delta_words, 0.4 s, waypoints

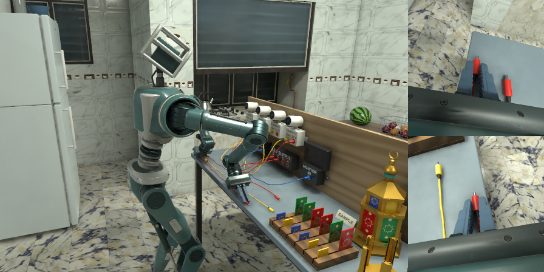R 190 647 1155, 29 61 -74, -93 0 -36, 11. L -36 647 1738, -29 60 74, 93 0 36, 11. Base. Camera 663, 0 29 96, 100 0 0

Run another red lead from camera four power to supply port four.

R right 4 up 2 away 4 tipaway 1 ccw 3 close 11 L right 4 up 2 near 1 cw 3 tipright 1 close 11 B500500500
